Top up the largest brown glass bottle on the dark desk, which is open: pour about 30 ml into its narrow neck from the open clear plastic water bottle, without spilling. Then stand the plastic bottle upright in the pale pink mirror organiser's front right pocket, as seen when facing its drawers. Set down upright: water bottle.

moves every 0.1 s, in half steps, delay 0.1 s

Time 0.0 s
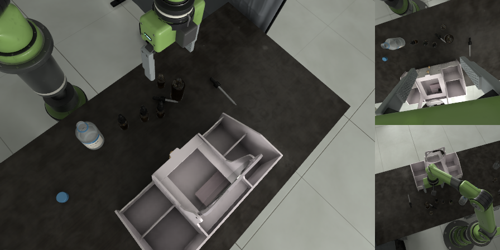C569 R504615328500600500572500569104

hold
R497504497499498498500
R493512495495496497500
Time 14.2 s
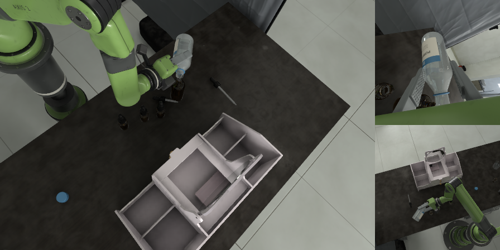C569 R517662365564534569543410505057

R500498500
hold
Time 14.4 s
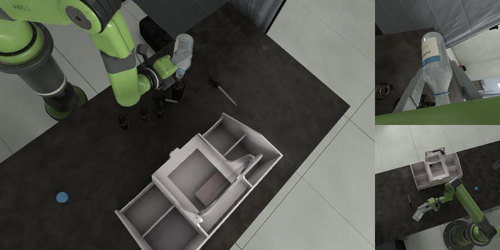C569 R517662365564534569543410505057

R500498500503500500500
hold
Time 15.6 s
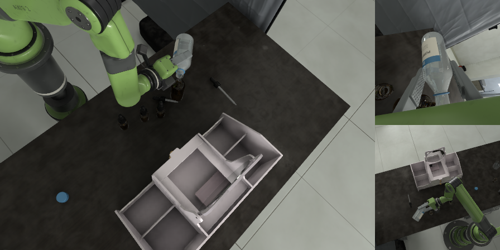C569 R517662365564534569543410504057

hold
hold
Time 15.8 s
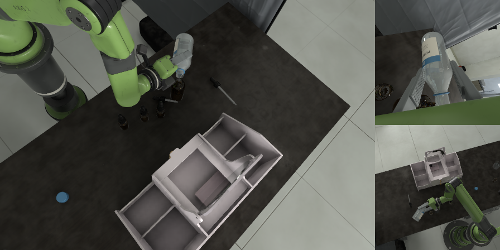C569 R517662365564533569543410504057

hold
R500498500503500500500
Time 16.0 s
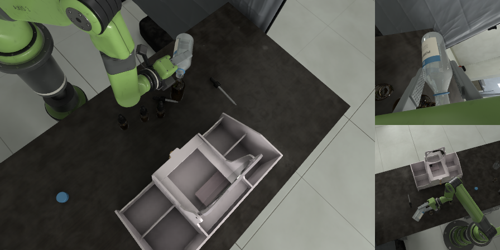C569 R517662365564533569543410504057

hold
hold
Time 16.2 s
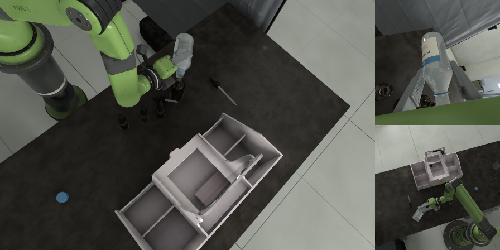C569 R517662365564533570543410503057

hold
hold
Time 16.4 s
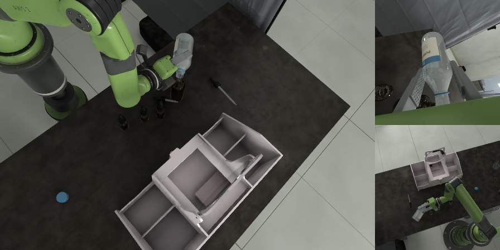C569 R517662365564532570543410503057

hold
hold
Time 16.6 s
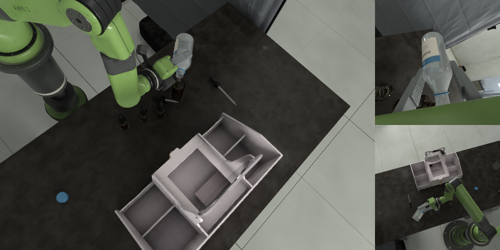C569 R517662365564532570543410503057

hold
R500498500
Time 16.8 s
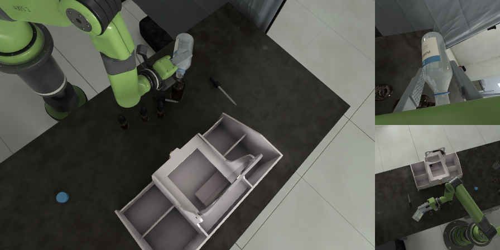C569 R517662365564532570543410503057

hold
hold
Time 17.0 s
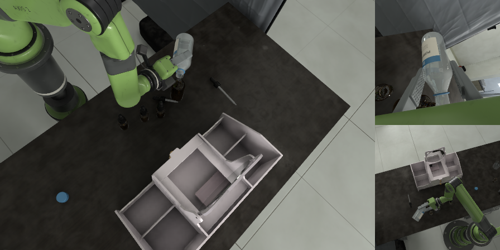C569 R517662365564532570543410503057

hold
hold
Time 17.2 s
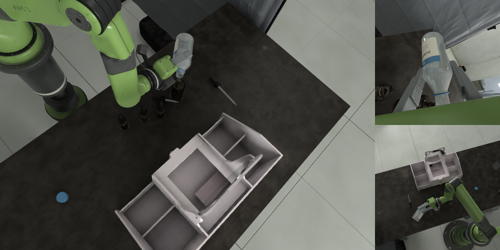C569 R517662365564532570543410503057

R500498500502500499500
hold
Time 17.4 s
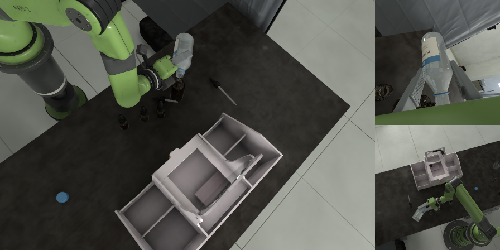C569 R517662365564532570543410503057

R500502497497500500500
R500506497491500502500
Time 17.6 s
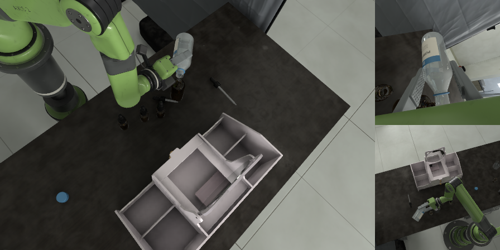C569 R517662365564532570543410502057

R499510498484500503500
R500512500481500502500
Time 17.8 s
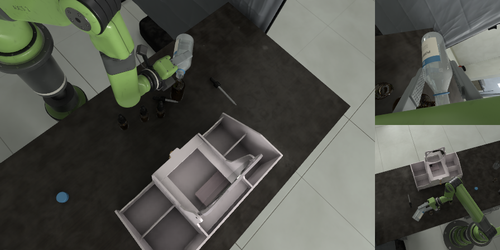C569 R517662364564534569543410505057

R499510498481500502500
R499504498481500502500
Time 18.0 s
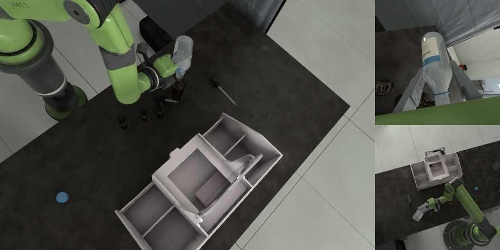C569 R517664364564540566544411511057

R500502500
R500500500
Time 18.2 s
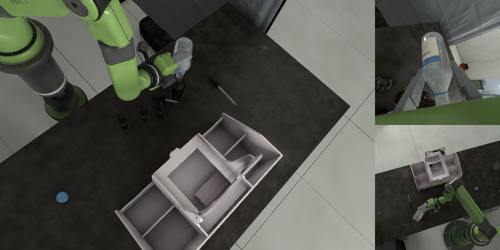C569 R517664364563545563545412517057

hold
R500498500500500500500
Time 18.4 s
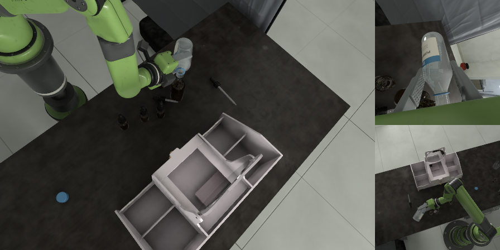C569 R517664364563546563545413519057

R500500500
hold
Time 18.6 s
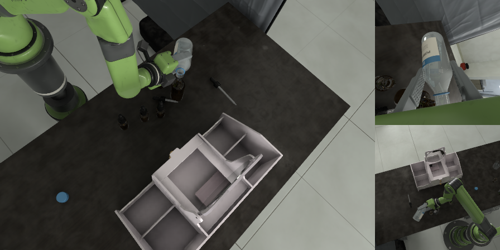C569 R517664364563546563545413519057

hold
hold
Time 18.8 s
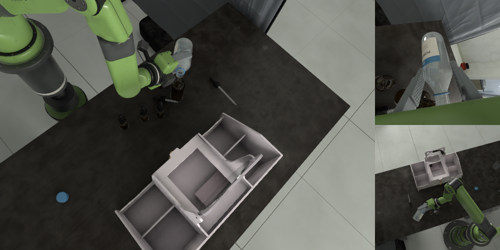C569 R517665364563546563545413519057

hold
hold
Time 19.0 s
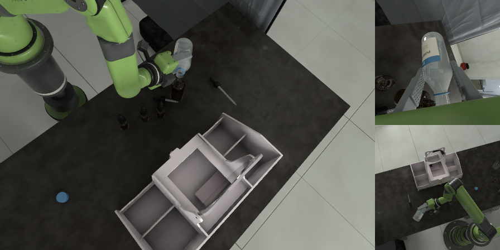C569 R517665364563546563545413519057

hold
hold
